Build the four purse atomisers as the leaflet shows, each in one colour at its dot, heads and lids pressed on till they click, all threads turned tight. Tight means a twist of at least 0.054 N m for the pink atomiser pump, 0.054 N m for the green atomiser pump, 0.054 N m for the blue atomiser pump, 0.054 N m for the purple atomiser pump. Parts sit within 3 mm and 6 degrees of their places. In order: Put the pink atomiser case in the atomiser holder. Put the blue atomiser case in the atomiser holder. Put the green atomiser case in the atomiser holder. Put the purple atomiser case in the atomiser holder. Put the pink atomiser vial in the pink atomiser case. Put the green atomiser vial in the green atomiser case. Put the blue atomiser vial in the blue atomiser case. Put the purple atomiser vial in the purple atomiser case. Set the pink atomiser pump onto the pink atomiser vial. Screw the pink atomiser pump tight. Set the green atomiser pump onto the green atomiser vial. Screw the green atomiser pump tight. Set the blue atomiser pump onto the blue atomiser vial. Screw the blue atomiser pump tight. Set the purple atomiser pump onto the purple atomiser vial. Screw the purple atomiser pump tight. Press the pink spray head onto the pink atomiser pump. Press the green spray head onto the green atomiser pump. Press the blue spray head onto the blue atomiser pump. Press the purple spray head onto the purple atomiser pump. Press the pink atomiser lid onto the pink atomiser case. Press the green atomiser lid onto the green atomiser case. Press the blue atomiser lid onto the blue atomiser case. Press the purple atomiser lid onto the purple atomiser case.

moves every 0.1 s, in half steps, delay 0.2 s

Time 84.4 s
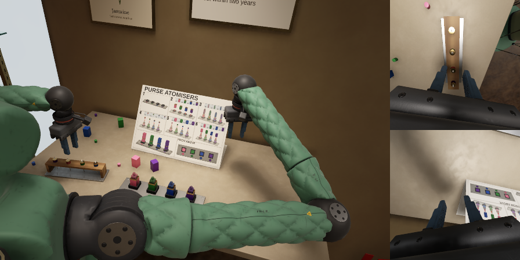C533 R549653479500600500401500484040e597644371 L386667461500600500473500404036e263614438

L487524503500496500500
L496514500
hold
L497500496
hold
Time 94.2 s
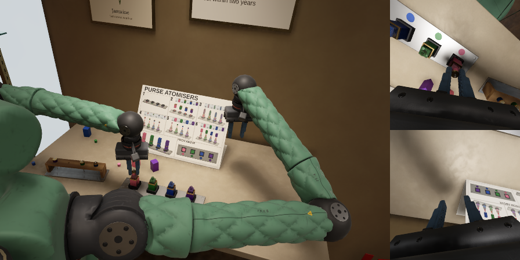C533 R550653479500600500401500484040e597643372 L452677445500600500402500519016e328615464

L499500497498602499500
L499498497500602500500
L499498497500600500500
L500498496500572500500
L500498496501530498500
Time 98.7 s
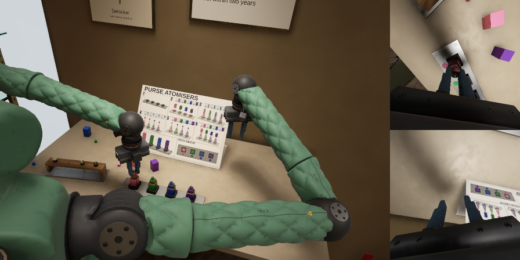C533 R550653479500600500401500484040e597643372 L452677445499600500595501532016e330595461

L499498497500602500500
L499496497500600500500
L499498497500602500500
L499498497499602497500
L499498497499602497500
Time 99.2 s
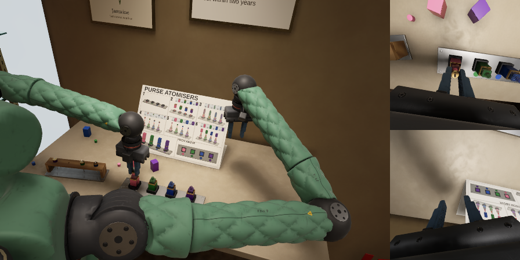C533 R550653479500600500401500484040e597643372 L452677445499600500585501448016e329602462

L499498497501600498500e504522504
L499498497500604500500
L499496497500604500500
L499498497500600500500
L499498497500602500500
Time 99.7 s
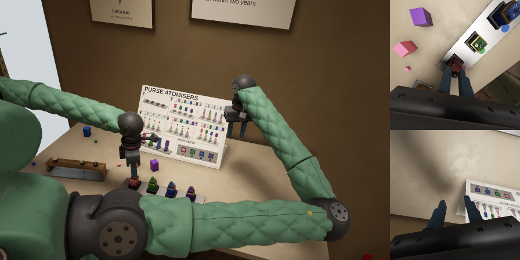C533 R550653479500600500401500484040e597643372 L452677445499600500495500400016e329608463

L499496497498600499500
L499498497498602499500
L499498497501602498500
L499498497501602498500e508516502
L499496497500602500500
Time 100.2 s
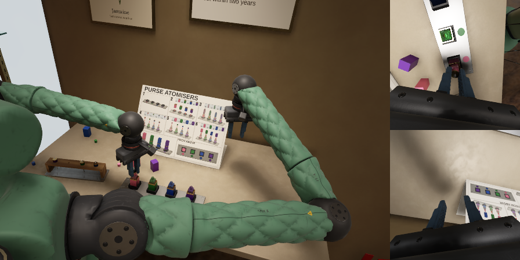C533 R550653479500600500401500484040e597643372 L452678445500600500414500448016e328613464

L499496497500602500500
L499498497500602500500
L499498497498600499500
L499498497498602499500
L499498497501602498500
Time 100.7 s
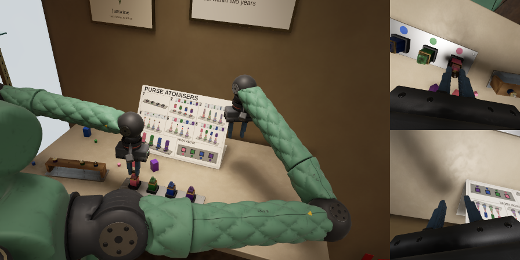C533 R550653479500600500401500484040e597643372 L452678445499600500405499533016e328617464

L499498497501600498500
L499496497500594500500
L499496497500560500500
hold
hold
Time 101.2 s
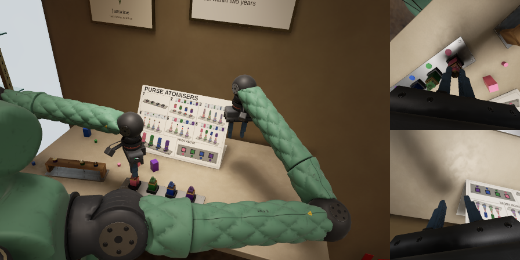C533 R550653479500600500401500484040e597643372 L452678445499600500467500594016e328620465

hold
L499498497500478500510e506498501
L499498497500454500509
L499496497501428498500
L498498499501408498500
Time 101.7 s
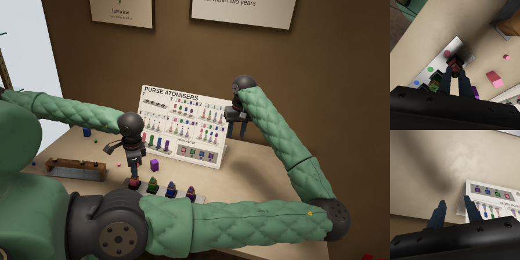C533 R550653479500600500401500484040e597643372 L452678445499600500459500591026e328619465

L498498499500400500500
L498496499500398500500
L499496497500398500500e504488500
L497498496500400500500
L499498497500398500500
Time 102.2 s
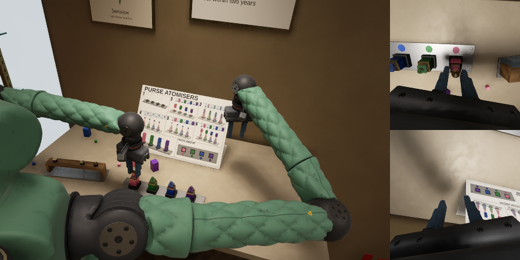C533 R550653479500600500401500484040e597643372 L453678445500600500404500527025e328616464

L499496497501398498500
L498496499501398498500
L496496498500398500500
L497498496500398500500e507486499
L499498497500398500500
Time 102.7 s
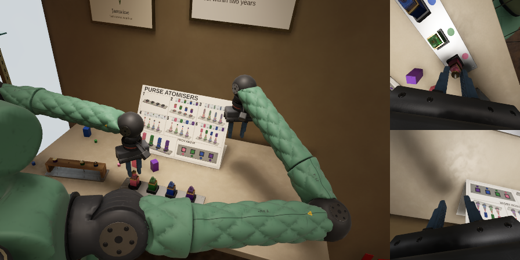C533 R550653479500600500401500484040e597643372 L452678445500600500430500428025e328612464

L499496497500400500500
L499496497500400500500
L499498497500400500500
L498498499500398500500
L498496499502398501500
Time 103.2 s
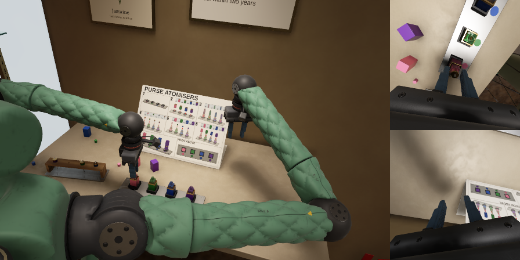C533 R550653479500600500401500484040e597643372 L453678445500600500510500401025e329607463

L497496496502398501500e508476497
L497496496500396500500
L499498497500398500500
L498498499500400500500
L498496499501400498500
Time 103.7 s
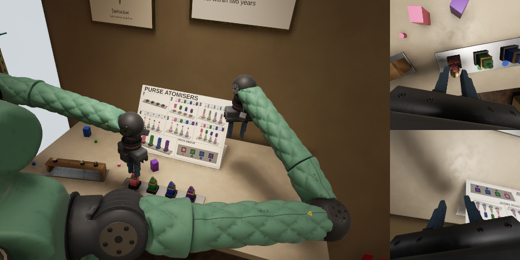C533 R550653479500600500401500484040e597643372 L452678445500600500589500454025e329601462

L499496497500398500500
L499496497500396500500
L499498497502398501500
L497498496500406500500e514474494
L499496497500444500500
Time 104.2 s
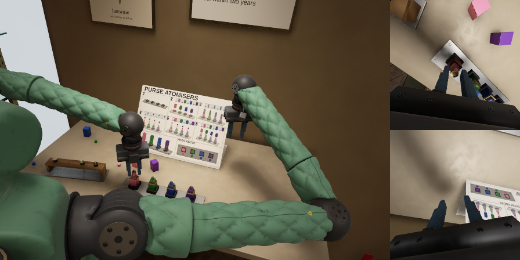C533 R550653479500600500401500484040e597643372 L453678445500600500588500547025e330594460

L498496499500478500500
hold
hold
L497498496500524500484
L497498496500550500500
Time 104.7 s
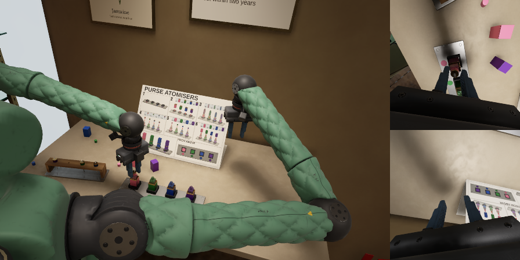C533 R550653479500600500401500484040e597643372 L453678445500600500566500575025e331591460

L499498497500574500500
L499496497500590500500
L499496497501600498500
L499498497501602498500
L499498497500602500500
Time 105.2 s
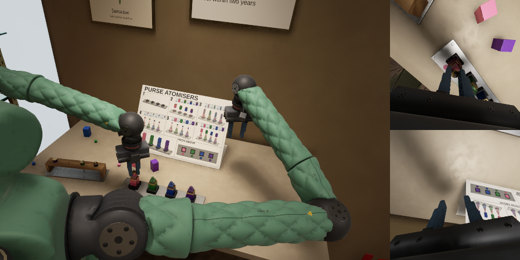C533 R550653479500600500401500484040e597643372 L452678445500600500597500523016e330597461

L499498497500602500500
L499498497501600498500
L498498499501602498500
L499498497500602500500e506524505
L499498497500602500500
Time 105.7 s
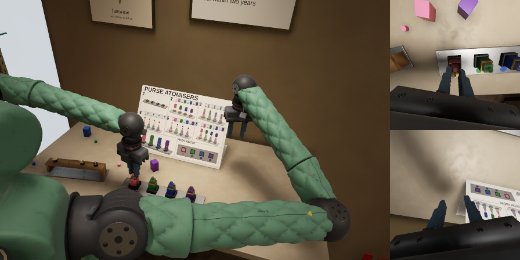C533 R550653479500600500401500484040e597643372 L452678445500600500573500432016e329605463

L499496497498600499500
L499496497498600499500
L499498497500602500500
L499498497501602498500
L499498497499602497500
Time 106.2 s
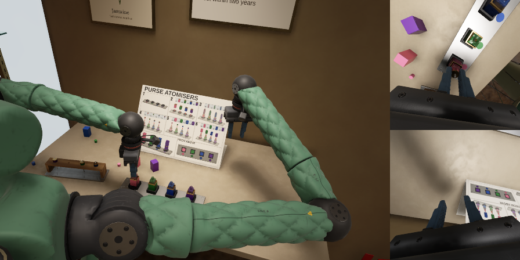C533 R550653479500600500401500484040e597643372 L452678445499600500476500403016e329610464

L499498497500604500500e503518504
L499498497500602500500
L499496497500602500500
L499498497500600500500
L499498497500600500500
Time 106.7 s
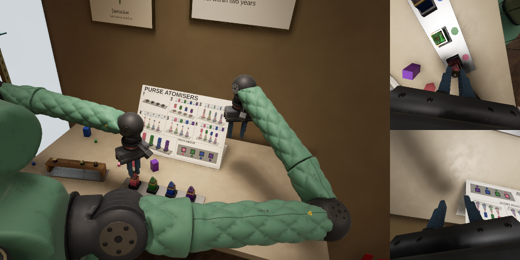C533 R550653479500600500401500484040e597643372 L452678445500600500409500458016e328614464

L499498497500602500500
L499496497498602499500
L499496497498602499500
L499498497501602498500e506510501
L499498497501602498500
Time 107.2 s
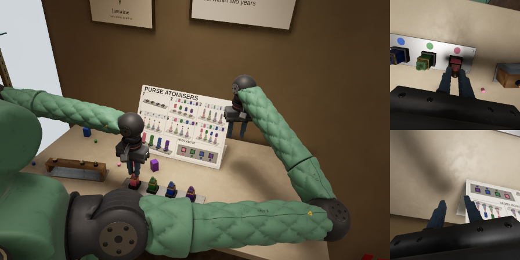C533 R550653479500600500401500484040e597643372 L452678445499600500419500559016e328618464

L499496497500594500500
L499496497500560500500
L499498497
hold
hold
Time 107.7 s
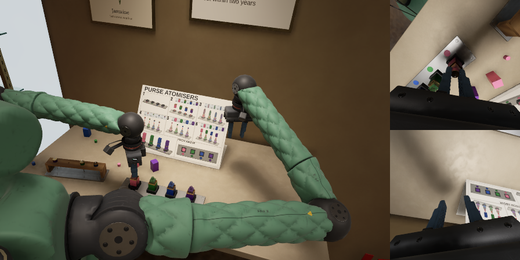C533 R550653479500600500401500484040e597643372 L452678445499600500471500596016e328619465

L499496497500478500510
L499496497500452500509
L499498497501426498500
L499498497501408498500
L498496499500400500500
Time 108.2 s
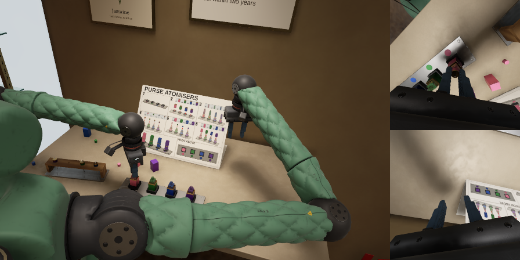C533 R550653479500600500401500484040e597643372 L452678445499600500448500586025e328618464

L498496499500400500500
L499498497501398498500
L497498496501398498500e507490499
L496496498500400500500
L498496499500400500500
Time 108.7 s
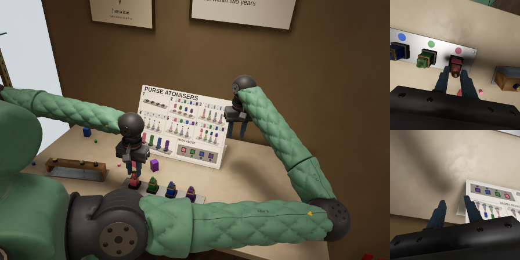C533 R550653479500600500401500484040e597643372 L452678445500600500400500497025e328615464

L499498497500396500500
L499498497500400500500
L499496497501398498500
L499496497501400498500e503486499
L497498496500396500500
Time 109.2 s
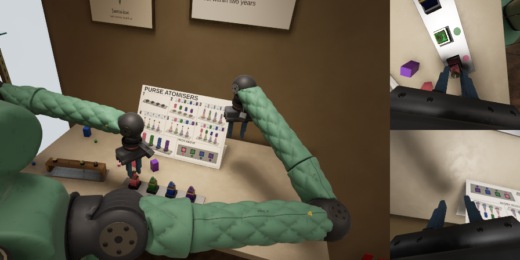C533 R550653479500600500401500484040e597643372 L453678445500600500438500422025e328612464

L499498497500396500500
L498496499500398500500
L498496499500398500500
L499498497500400500500
L499498497500396500500
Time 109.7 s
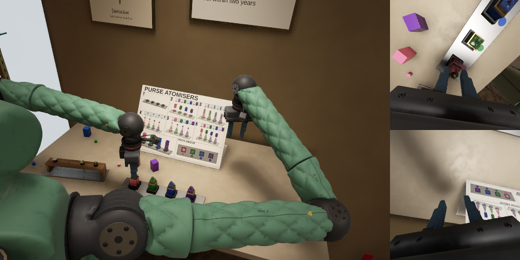C533 R550653479500600500401500484040e597643372 L452678445500600500530500405025e328607463

L499496497500398500500e508478497
L497496496500400500500
L496496498502396501500
L498498499502398501500
L499496497500398500500
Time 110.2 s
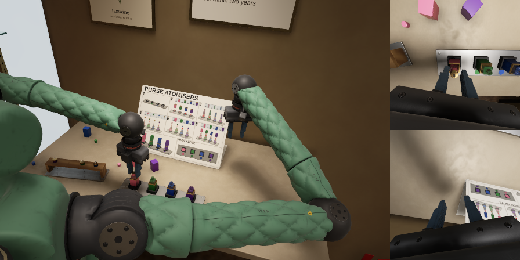C533 R550653479500600500401500484040e597643372 L452678445500600500598500481025e329600462

L499496497500398500500
L498496499500398500500
L498498499500404500500
L497498496500442500500
hold
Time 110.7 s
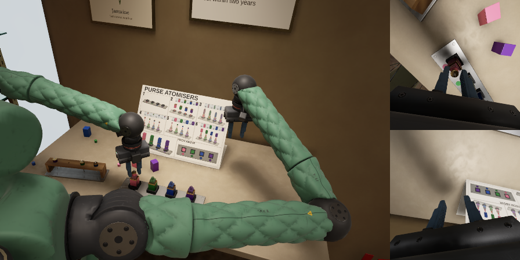C533 R550653479500600500401500484040e597643372 L452678445500600500578500563025e331594460

hold
hold
L499498497500522500482
L499498497500548500500
L499496497501572498500
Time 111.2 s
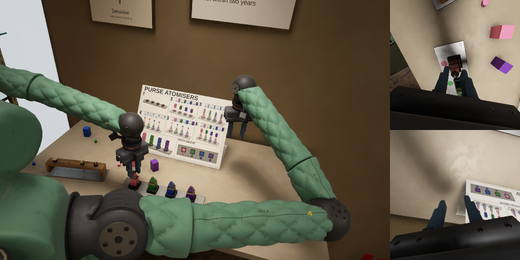C533 R550653479500600500401500484040e597643372 L452678445500600500571500571025e331594460

L498496499501590498500
L498498499500598500500
L499498497500598500500e505526507
L499498497500600500500
L499498497500598500500
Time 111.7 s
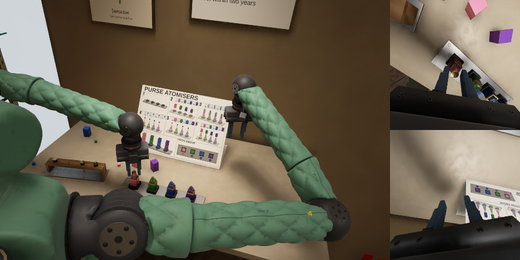C533 R550653479500600500401500484040e597643372 L452678445500600500600500505016e329600462

L499498497501598498500
L499498497501602498500
L499498497500600500500
L499498497500598500500
L499498497500598500500
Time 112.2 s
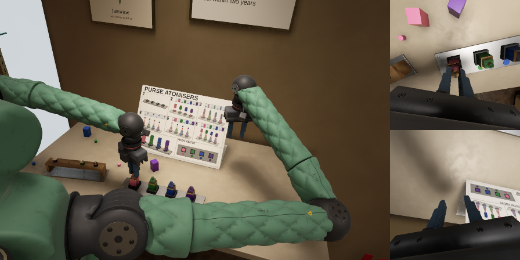C533 R550653479500600500401500484040e597643372 L452678445500600500561500421016e329606463

L499498497499600497500
L499498497499600497500e501518503
L499498497500600500500
L499498497500600500500
L499498497500598500500
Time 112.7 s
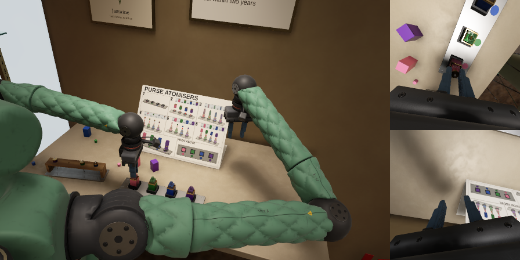C533 R550653479500600500401500484040e597643372 L452678445500600500472500404016e328610464

L499498497501600498500
L499498497501600498500
L499498497500600500500
L499498497500596500500
L499498497500586500500
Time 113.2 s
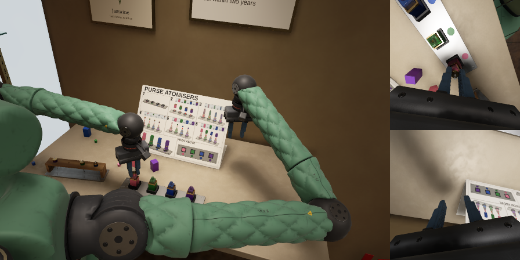C533 R550653479500600500401500484040e597643372 L452678445500600500405500468016e328615464

L499498497498574499500
L499498497498560499500
L499498497501544498500
L499496497501540498500
L499496497500538500500
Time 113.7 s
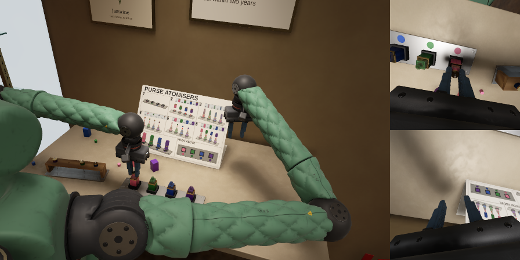C533 R550653479500600500401500484040e597643372 L452678445500600500409500540016e328618464

L501498498500540500500
L501498498500540500500
L499498497501538498500
L499498497499538497500
L499496497498538499500
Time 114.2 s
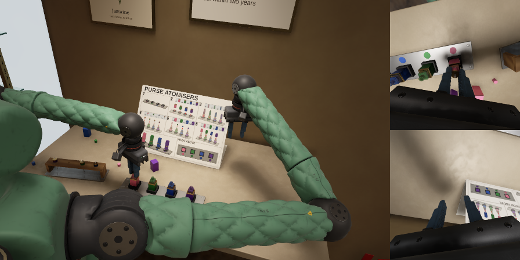C533 R550653479500600500401500484040e597643372 L452678445499600500427499569016e328619464

L499496497500538500500
L499498497501538498500
L499498497501538498500
L499498497500540500500
L499498497500536500500
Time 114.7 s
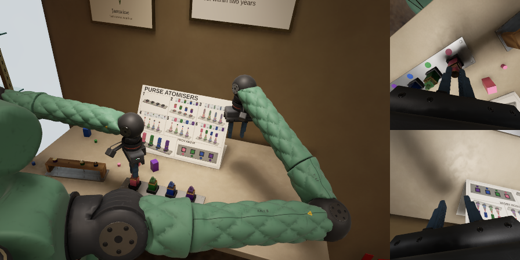C533 R550653479500600500401500484040e597643372 L452678445500600500457500590016e328620465

L499498497498522499500e502502501
hold
L499498497502498501500e508508502
L499498497502496501500
hold
